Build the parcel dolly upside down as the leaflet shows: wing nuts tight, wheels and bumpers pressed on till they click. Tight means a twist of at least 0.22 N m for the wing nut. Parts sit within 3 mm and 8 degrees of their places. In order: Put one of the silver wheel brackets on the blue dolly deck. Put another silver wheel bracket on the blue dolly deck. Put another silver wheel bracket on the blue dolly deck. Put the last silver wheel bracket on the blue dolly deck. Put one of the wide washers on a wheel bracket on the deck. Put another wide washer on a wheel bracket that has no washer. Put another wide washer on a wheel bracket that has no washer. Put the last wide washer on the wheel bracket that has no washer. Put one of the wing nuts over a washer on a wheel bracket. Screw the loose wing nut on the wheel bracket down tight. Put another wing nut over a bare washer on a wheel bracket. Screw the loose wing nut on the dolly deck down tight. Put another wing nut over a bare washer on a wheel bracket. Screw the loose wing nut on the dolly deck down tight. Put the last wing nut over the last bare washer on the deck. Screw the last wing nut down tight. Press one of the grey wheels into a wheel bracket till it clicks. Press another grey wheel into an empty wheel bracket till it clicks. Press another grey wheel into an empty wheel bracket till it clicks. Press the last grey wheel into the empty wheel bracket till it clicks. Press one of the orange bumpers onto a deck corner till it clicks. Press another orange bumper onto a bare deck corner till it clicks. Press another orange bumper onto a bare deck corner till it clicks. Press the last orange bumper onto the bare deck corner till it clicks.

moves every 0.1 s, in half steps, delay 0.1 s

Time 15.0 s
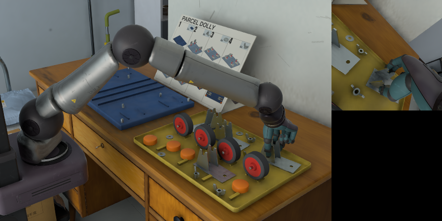C526 R577656504499600499566501575032t515523624i524570626m506570625r490540560l479540555e480571479

Rr500501498l500501498
R496484501
R495462503
R486434516t504536486i498480494m500481493r499501498l500501499
R471412534
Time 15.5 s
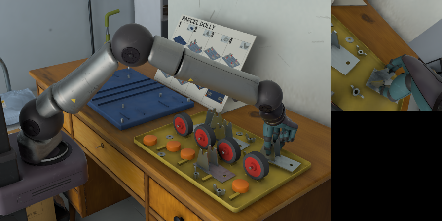C526 R577654504499600499566501575032t515523624i524570626m506570625r490541558l478541552e480570479

R452406560500502500500t504535487i497481494r500501499l500501499
R435414580500504500500
R422430596500504500500t503533488i497482495m499482493r500502499
R415446606500504500500
R410460611500504500500
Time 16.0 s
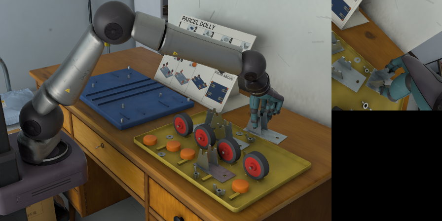C526 R566638518499600499567501574032t515523624i523570626m506570626r490543556l478542551e469559485

R408472613500504500500
R408480613500504500500
R408486615500504500500
R408490615500504500500
R406492614500504500500
